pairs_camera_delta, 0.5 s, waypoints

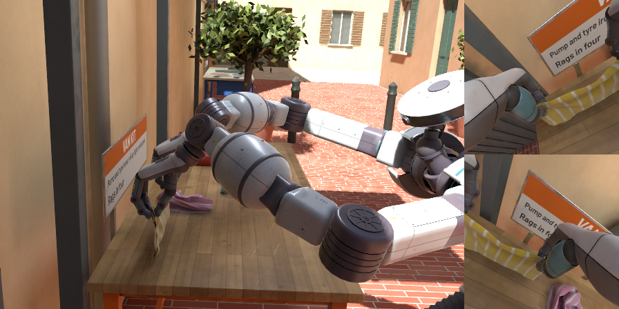R -200 87 1440, -12 96 26, -99 -11 -3, 0, tips 22 50 152, 30 69 154, 6 70 153. L -201 145 1211, -12 96 25, 99 11 3, 0, tips 22 -51 151, 30 -71 154, 6 -70 153. Base. Camera 1459, 4 -97 -26

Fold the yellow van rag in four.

R: position x=+15 y=+17 z=+5 rotation rx=-0.1 ry=+0.2 rz=-0.7 grip=+1 thumb thumb_x=+2 thumb_y=+13 thumb_z=-4 index index_x=+0 index_y=-10 index_z=-4 middle middle_x=+0 middle_y=-3 middle_z=-1 | L: position x=+17 y=+18 z=+4 rotation rx=-0.1 ry=+0.2 rz=-0.7 grip=+1 thumb thumb_x=+1 thumb_y=-12 thumb_z=-4 index index_x=+0 index_y=+10 index_z=-3 middle middle_x=+0 middle_y=+3 middle_z=-1 | base forward=+0 left=+0 turn_left=+0.0
